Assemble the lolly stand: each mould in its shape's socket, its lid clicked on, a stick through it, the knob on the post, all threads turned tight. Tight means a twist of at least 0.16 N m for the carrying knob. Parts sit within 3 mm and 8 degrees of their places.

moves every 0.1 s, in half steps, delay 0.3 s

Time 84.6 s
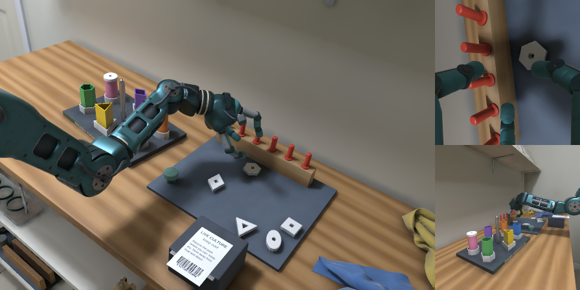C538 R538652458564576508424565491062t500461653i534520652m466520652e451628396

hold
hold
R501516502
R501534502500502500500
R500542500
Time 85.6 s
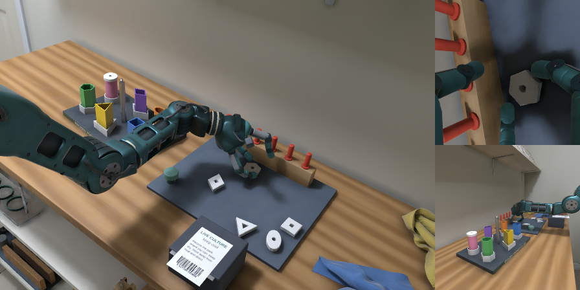C538 R544664453567574503426567497062t500461653i534520652m466520652e455626396

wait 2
Rt500506500i496497500m504497500
Rt500511500i491495500m509495500
Rt500511500i490494500m510494500
Rt500505500i496498500m504498500
hold
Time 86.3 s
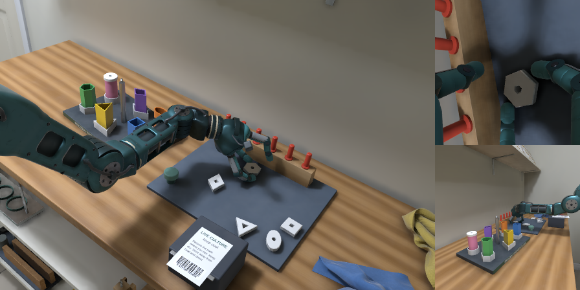C538 R544665453567574503426567497061t500462653i534520652m466520652e455626397

Rt500503499i495497498m505497498
Rt500506498i491495497m509495497
Rt500508497i489493496m511493496
hold
hold
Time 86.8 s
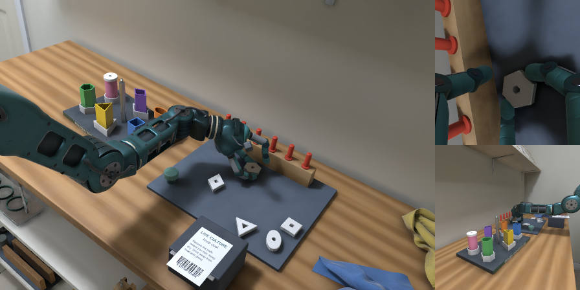C538 R544666453567574503426567497045t500472652i528516652m472516652e455626397

hold
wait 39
R498488501
R493470503500498500500
R474456509500492500500
R449448518500486500500
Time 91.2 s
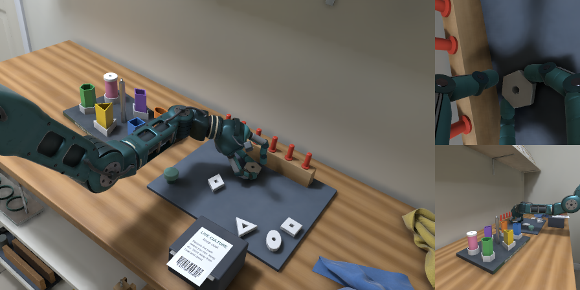C538 R544666453567574503426567497038t500480650i526515652m473515652e455626397

R421446530500480500500
R399446540499474498500
R388450544499470498500
R385452546500466500500
R385452546498464501500
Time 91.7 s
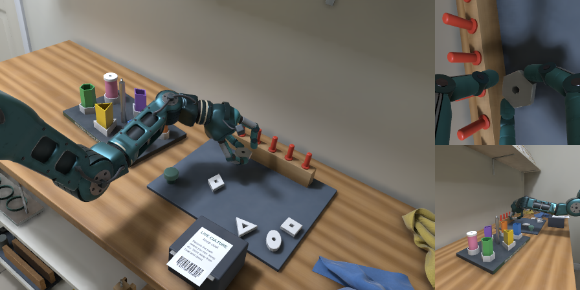C538 R534654457566574510426567490038t500480650i526515652m473515652e449630394

R385452546498464501500
R385452546501464502500
R383454547501462502500
R382454545500462500500
R382454545500462500500
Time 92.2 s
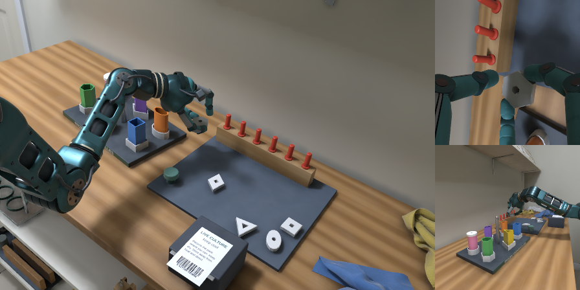C538 R504641470561574529434567467038t500480650i526515652m473515652e438634390

R381456543501460502500
R381456543501460502500
R381462543500460500500
R380472544500460500500
R381492548501462502500
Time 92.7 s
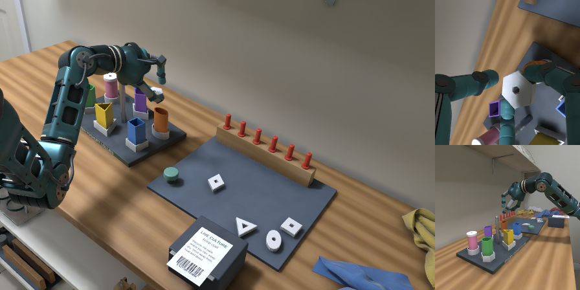C538 R472629483547574548448567447038t500480650i526515652m473515652e430634391

R384518553501462502500
R396544556501466502500
R413562560501472502500
R432568558501478502500
R448564551500482500500
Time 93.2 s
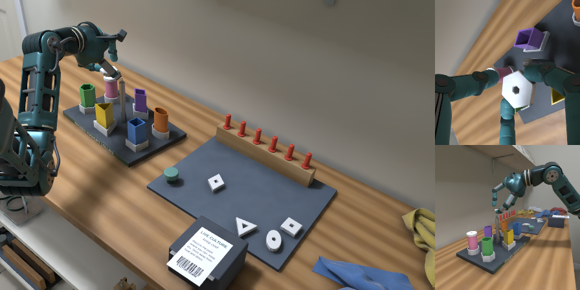C538 R440625496528574561470567432038t500480650i526515652m473515652e423632395

R467546534500488500500
R485520515
hold
hold
hold
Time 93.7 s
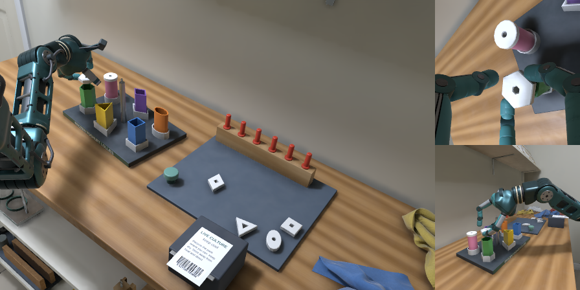C538 R423640510516574565484567427038t500480650i526515652m473515652e420631398

hold
R503502501
hold
hold
hold
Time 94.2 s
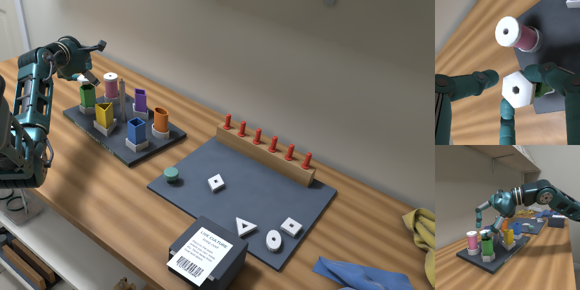C538 R422640511515574565484567428038t500480650i526515652m473515652e420631398

R502502499t500502499i487492495m513492495
R501506497497502499500t500503499i486492494m514492494
R501510497
R500512500i486492494m514492494
R500512500
R500510500
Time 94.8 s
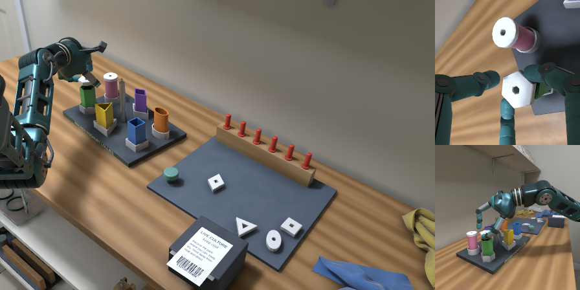C538 R423641510516575564483566427036t500482649i526515652m474515652e420631398

R500512500
R500512500
R500512500
R500510500
R499514498
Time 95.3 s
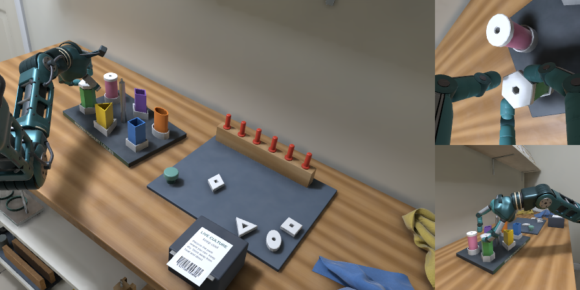C538 R423645510516575564483566427035t500482649i526515652m474515652e420631398

R500518500498500501500
R500520500
R502520499
hold
hold
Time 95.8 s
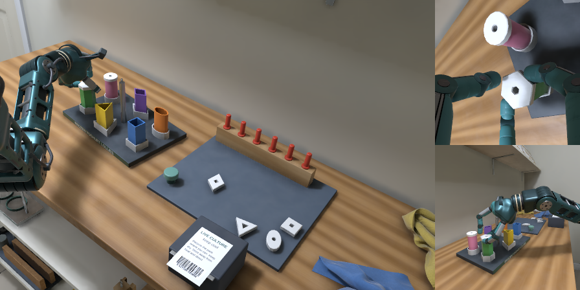C538 R423646510516574565483567427035t500482649i526515651m474515651e420631397

R502508499498500501500t500498500i488493496m512493496
R502500499500500500500t500491502i495497499m505497499
R503500501t500484504i503502501m497502501
R500496500t500483504i506503501m494503501
R503480497i506504501m494504501
R508460492500502500500
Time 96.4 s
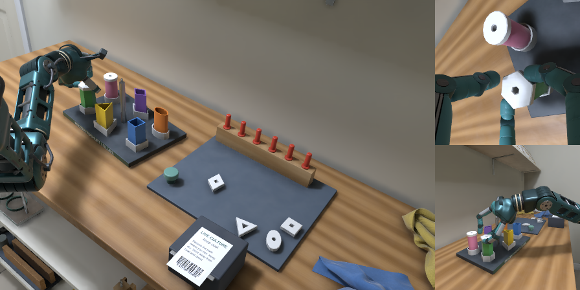C538 R423646510515574565483567427037t500480649i526515652m474515652e420631397

R525452478496508502500t500498500i502501500m498501500
R543452459493516503500
R567458438488524503500
R586464421486530504500
R595476413485534506500
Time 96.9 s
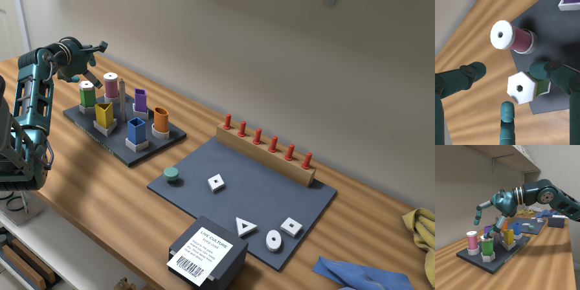C538 R425639508517575564481566427058t500463653i533519653m467519653e420631397

R600488410485538506500
R604504413484542507500
R602516414482544510500
R603520416485544511500
R605522415486546513500
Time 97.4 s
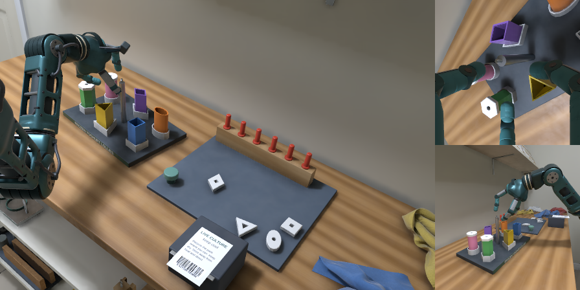C538 R447631487528582549458557429058t500463653i533519653m468519652e425633394

R604524413486548513500
R602522414487550515500
R603524416489550516500
R605524415491550515500
R605524415492550517500
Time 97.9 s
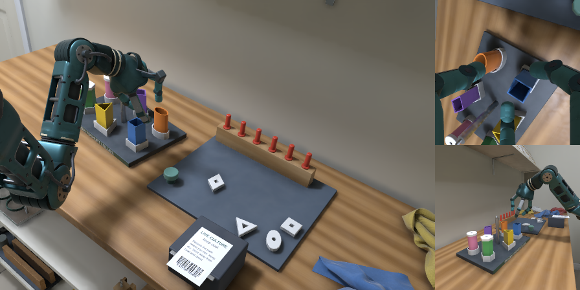C538 R473636463533591526427542446058t500463653i533519653m468519652e432635390

R603524416495552518500
R603524416495552518500
R603524416496550517500
R602526414498548516500
R604526413500548515500
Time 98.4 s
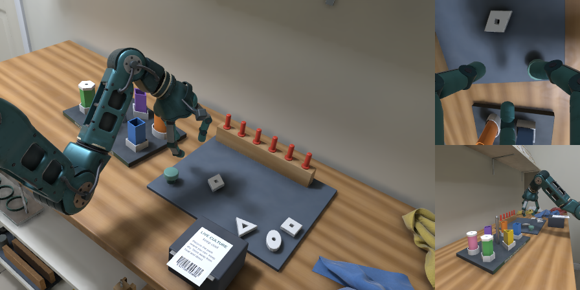C538 R500643440525597506405525483058t500463653i533519653m468519652e445633389

R602526414501546513500
R602526414503542512500
R599528417505540511500
R595526422504536509500
R580524432502530505500
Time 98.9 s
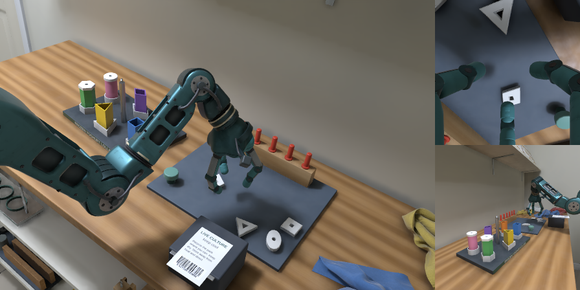C538 R527650416509600497404510526058t500463653i533519653m468519652e462629386

R562520447503522503500
R533512470503512501500
R511504491
hold
R499498503
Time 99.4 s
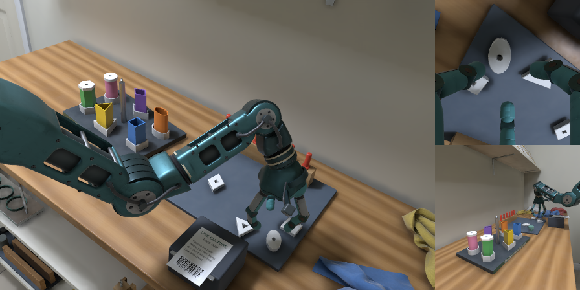C538 R549657397500600500416500554058t500463653i533519653m468519652e477621379

hold
hold
hold
R498500501
hold
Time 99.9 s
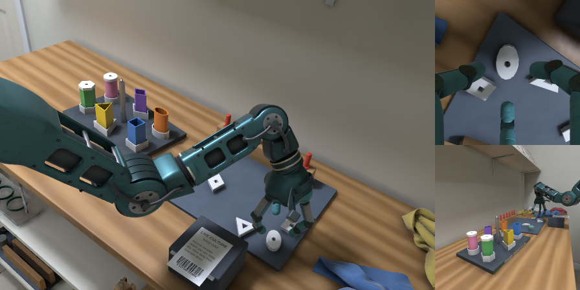C538 R550657396500600500417500556058t500463653i533519653m468519652e478620379

hold
hold
R499516498t500503500i497499500m502499500
R501532497t500503499i496498499m504498499
R499540498t500508498i491495498m509495498
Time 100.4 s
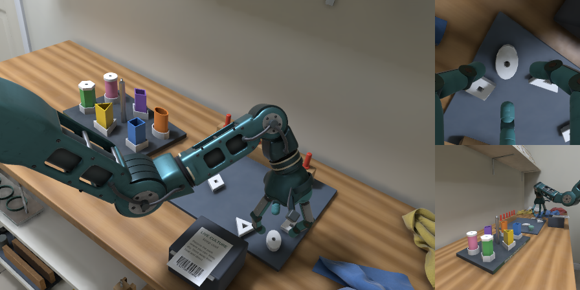C538 R550657396500600500417500555058t500463653i533519653m468519652e478621379

R500538500t500501500i499499500m501500500
R500532500t500505499i495497499m505497499
R500522500t500497501i503502501m497502501
R500512500
Rt500497501
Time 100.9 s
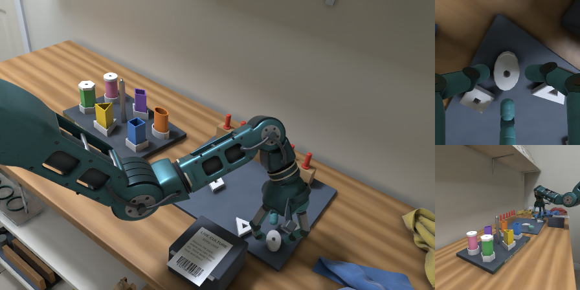C538 R550665395500600500417500555045t500468651i527515651m473515651e477622378

hold
hold
Rt500506500i495497500m504497500
Rt500511500i490494500m509495500
Rt500511500i490494500m510494500
Rt500503499i497498499m503498499
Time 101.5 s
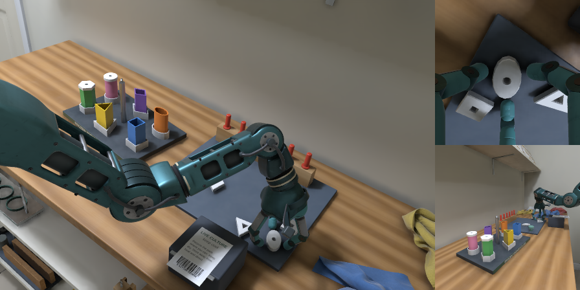C538 R550668395500600500417500555051t500466653i529517652m470517652e476623378

Rt500504498i494497497m506497498
Rt500508496i490494495m510495495
R497490503
R494470507
R482456523500494500500
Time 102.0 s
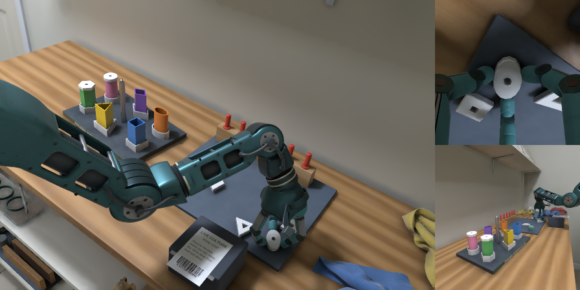C538 R550668395500600500417500555036t500474652i523513652m477513652e476623378

R462454547500486500500t500506498i493495497m506496498
R440460572498478501500t500505498i495496497m504497498
R424466590498472501500i494496497m505497498
R416472598501468502500t500506498i493495497m506496498
R415474600501466502500t500507497i492494497m508495497
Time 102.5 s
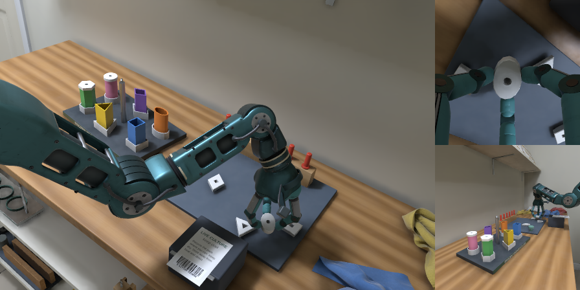C538 R544659402501600500413500550034t500474652i522513652m478513652e475623380

R415474600501466502500t500508497i491494497
R417474600501466502500i492494497
R416476602501466502500i491494496
R416476602500466500500i491494496
R415474600500466500500
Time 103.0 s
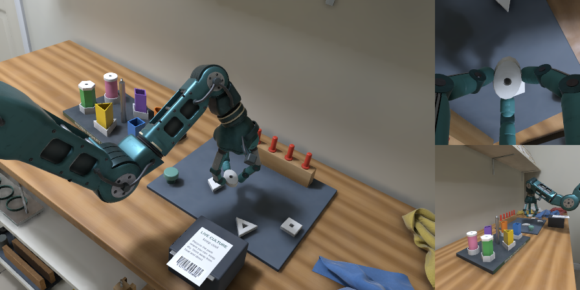C538 R523651429500600500402500522034t500475652i522513652m478513652e464625391

R417474600501468502500i492494496
R415476600501468502500i492494496
R416476602501468502500i492494496
R417480600501470502500i492494497m508495497
R420486596502472499500i492494497m508495497
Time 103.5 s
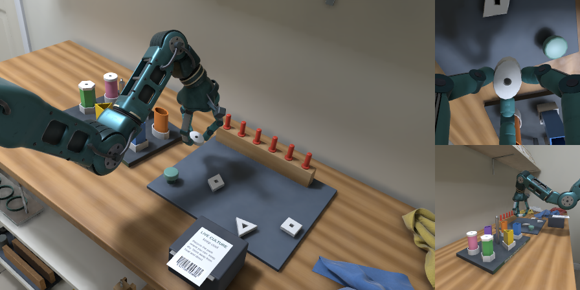C538 R501645456500600499400500491034t500475652i522513652m478513652e456621404

R428496584502476499500i492494497m508495497
R441506569503482501500i492493496
R462508547501488502500i492493496
R483504521i492493496
Ri492493496
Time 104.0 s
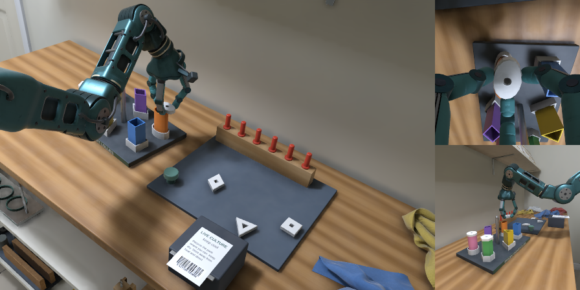C538 R480642481500600499406500466034t500475652i522513652m478513652e446612417

Ri492493496
R502500499502500499500i492493496
Ri492493496m508494496
Ri492493497m508494497
R500502500498500505500t500510496i489491495m511493495
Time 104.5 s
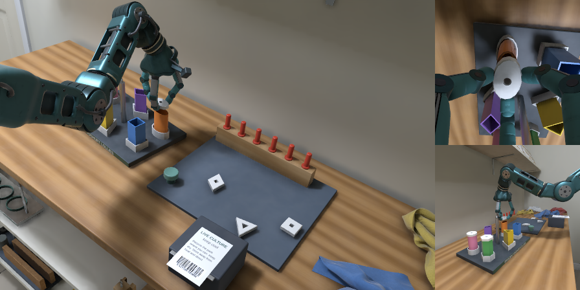C538 R477643485500600499407500463034t500475652i522513652m478513652e444609420

R503502501493500514500t500511496i489491495m511492495
R505504502492502517500i488490494m511492495
R503508503i489490494m511492495
R500510500499500503500i489490494m511492495
R498510501i489490494m511492495
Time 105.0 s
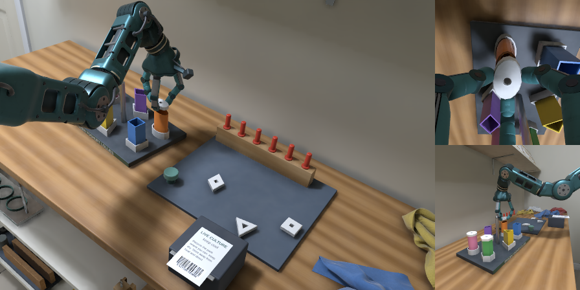C538 R477643486494600497407493463034t500475652i522513652m478513651e446608421

R498510501i489490495m511492495
R500512500i489490495m511492495
R502512499i489490495m511492495
R502512499i489490494m511492495
R499512498i489490494m511492495
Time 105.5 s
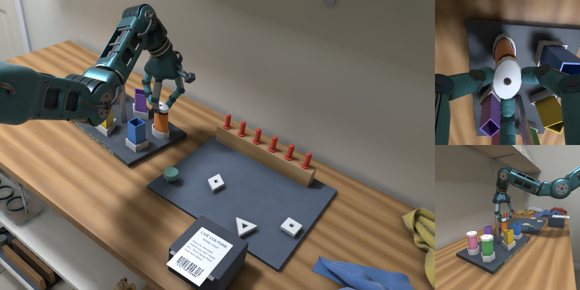C538 R477646486491600496407491464033t500475652i522513652m478512651e447606422

R499514498i489490494m511492495
R497516499498500501500i489490494m511492495
R500520500i489489494m511492495
R500522500i489489494m511492494
R500520500i489489494m510492495
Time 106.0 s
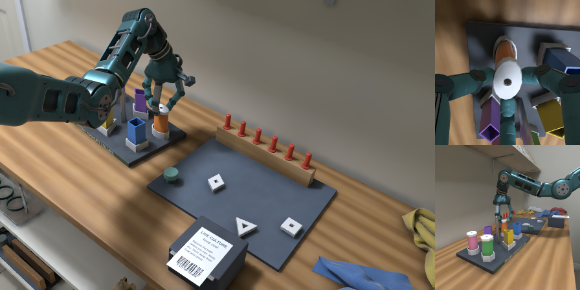C538 R477648486492600496407491464033t500475652i522513651m478512651e447607421

Ri489489494m510492495
Ri489489495m510493496
Ri489489495m510493496
Rt500507498i492492497m507495498
R500508500498500501500t500502499i498498499m502498499
R500502500500500500500t500499500i501500500m499500500
R500500500t500499500
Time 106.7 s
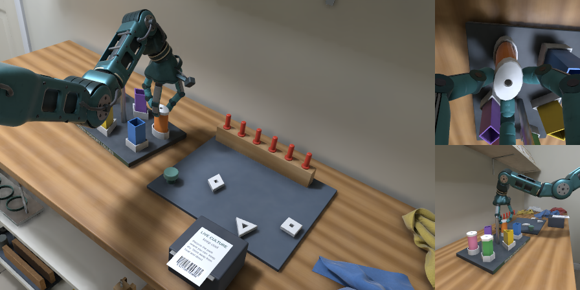C538 R477648486492600496407491464033t500475651i522513651m479512651e447607421

R500496500t500498500i501501500m499501500
R501478497t500498500i502501500m498501500
R508462492500502500500t500493500i506503500m494504500
R523462479500508500500t500492501i507504501m493504501
R545472458500514500500t500493501m493504501
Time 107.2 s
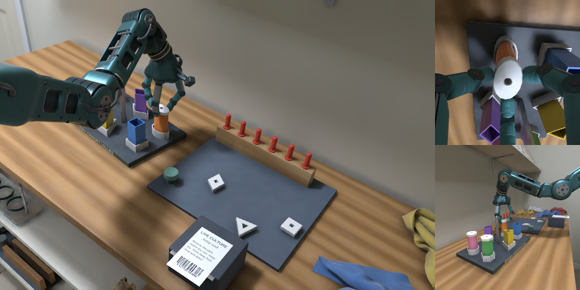C538 R477648486492600496407491464038t500473652i524514651m477513651e447607421

R571486434501522497500
R591498414501528497500t500498500
R601510406499532498500
R601518406499534498500
R599524407498534496500
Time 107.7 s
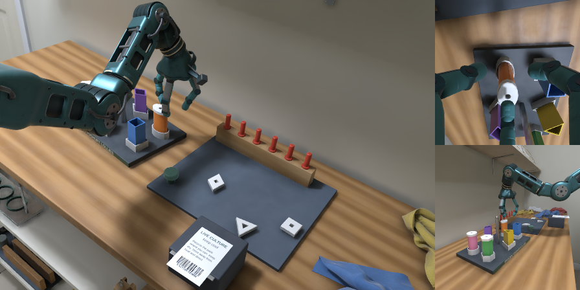C538 R489640475493600498403493476054t500464653i531518652m469518652e451609418

R599526407500534496500
R599526407500534496500
R599526407498534496500
R599524407498534496500
R599524407498534496500
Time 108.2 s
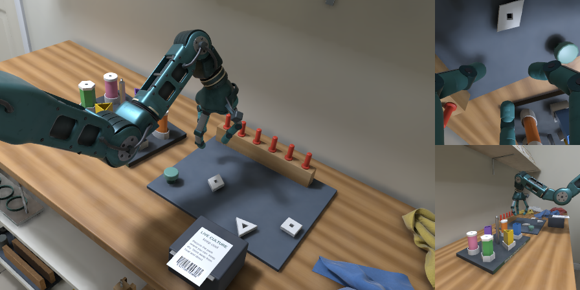C538 R515646450495600501400495506056t500463652i531518652m469518652e463616405

R600524408498534496500
R598524409498532496500
R596524410498530496500
R589524415498528496500
R576518430498522496500
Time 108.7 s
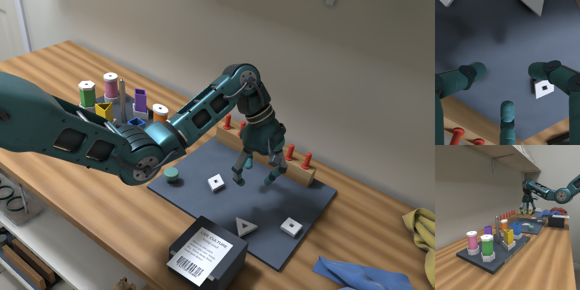C538 R541652424497600501407497537056t500463652i531518652m469518652e475616394

R557512447498516496500
R531506471
hold
hold
R498500501
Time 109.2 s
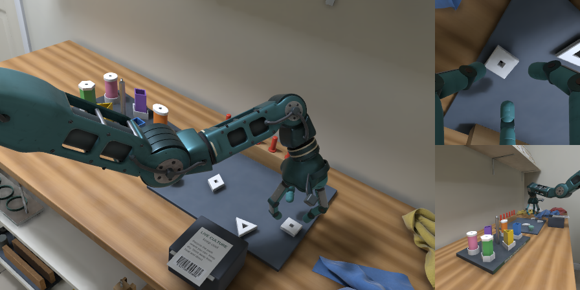C538 R560657405499600500417499555056t500463652i531518652m469518652e487608386

R500504500500502500500
R500516500502502499500
R499530503501502497500
R498540501
R498540501
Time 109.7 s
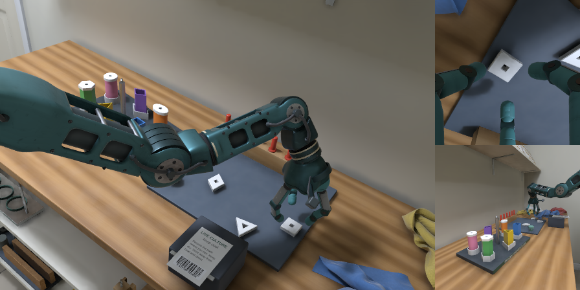C538 R561658405500600500417500556056t500463652i531518652m469518652e488608386

R500532500
R500522500
hold
hold
hold
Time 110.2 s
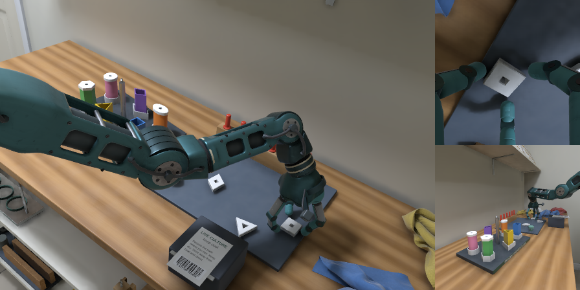C538 R561667405501600500417500556056t500463652i531518652m469518652e487609385

hold
Rt500506500i495497500m504497500
Rt500512500i490494500m509495500
Rm510495500
Rt500503499i496498499m504498499
Rt500504498i493496497m507496497
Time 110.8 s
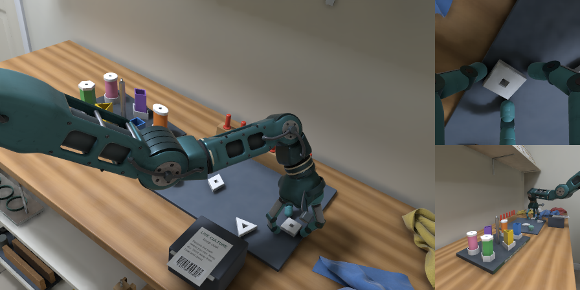C538 R561668405501600500417501556051t500466652i529517652m471517652e487609385

Rt500507496i489494494m511494495
R495486502500498500500i489494495m510494496
R486462508500494500500i490494496
R463450525500486500500t500506498
R431454543500476500500
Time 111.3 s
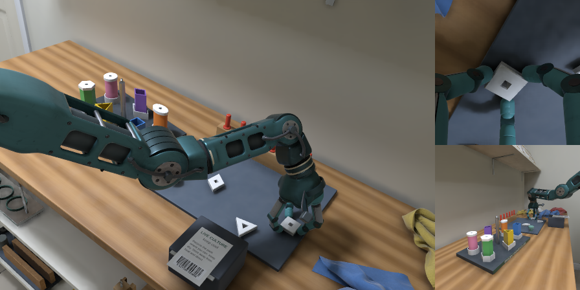C538 R561668405501600500417501556040t500472652i524514652m475515652e487609385

R406464559498466501500
R394470566499460503500
R390474568501456502500
R390476568501454502500
R390476568499452503500
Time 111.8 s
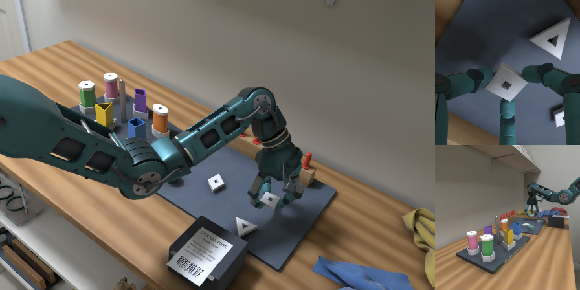C538 R545656416501600500408501538040t500473651i524514652m475515652e477618387

R391476570499450503500
R389476570501448502500
R388478569501448502500
R390476568501448502500
R390476568499446503500
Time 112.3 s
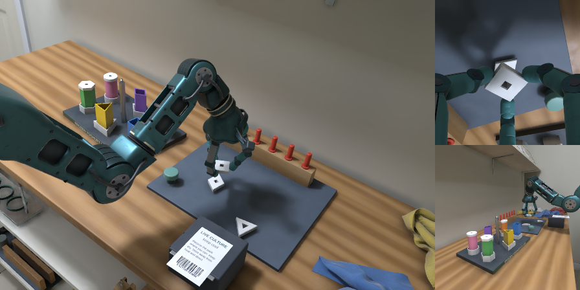C538 R516650434501600500400501496040t500473651i524514652m475515652e461626391

R391476570501446502500
R391478570501448502500
R394482566501452502500
R397488565500456500500
R409498557500462500500
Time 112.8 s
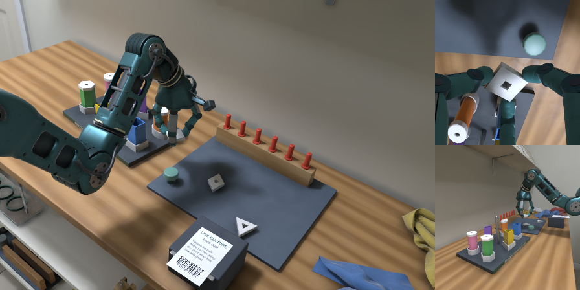C538 R487643453501600501414501449040t500473651i524514652m475515652e449628397

R427506547501470502500
R454510529501482502500
R480506513501492502500
hold
hold
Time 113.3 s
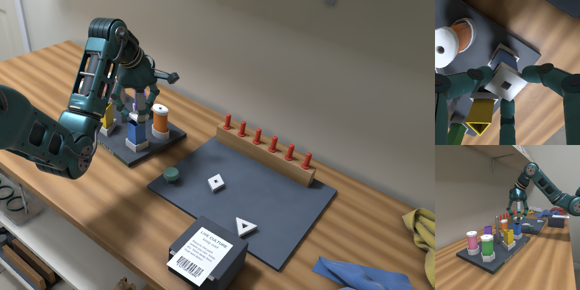C538 R464642468501600500436501423040t500473651i524514652m475515652e440626404

hold
hold
Rt500507498i488494496m513493495
R502504499t500508498i486493495m514492494
R503508501t500509497i486493494m515492493
R503512501i486492494m514492494
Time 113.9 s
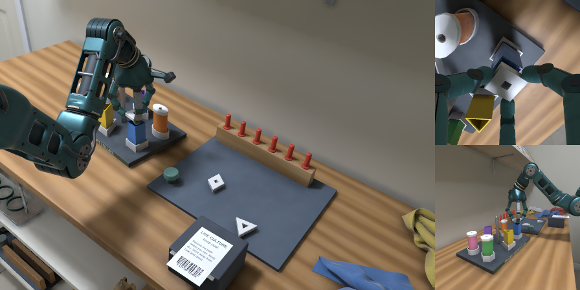C538 R463643469500600500438500422040t500473651i524514652m475515652e439626404

R500512500
R500512500t500508497
R500512500
R500512500
R500510500
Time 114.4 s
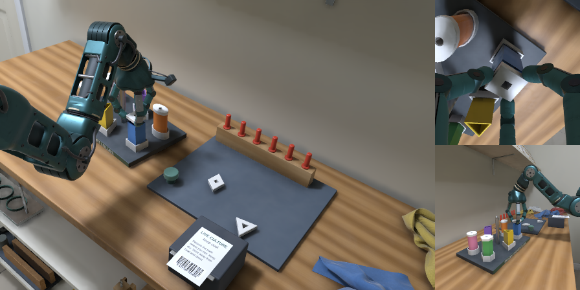C538 R463645469500600500437500422039t500473651i524514652m476514651e439627403

R500510500
R500512500
R499516498
R499520498
R500520500
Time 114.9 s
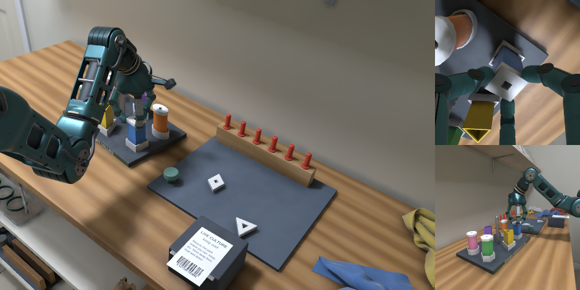C538 R463648469500600501437500422039t500473651i524514652m476514651e438627402

R500520500
R501502502498500501500
hold
R501504502
hold
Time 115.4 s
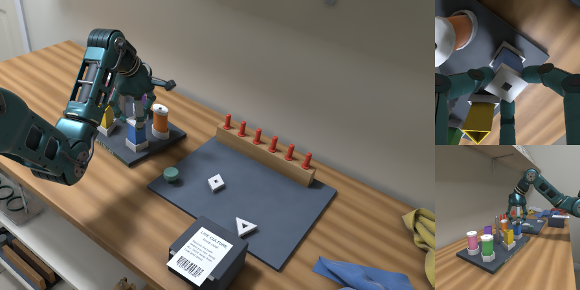C538 R463648469500600502437501422038t500474651i524514651m476514651e438628402

hold
hold
R500504500t500505499i491496497m509496497
R499504498498500501500t500501500i498499500m502499500
Rt500499500i501500500m499500500
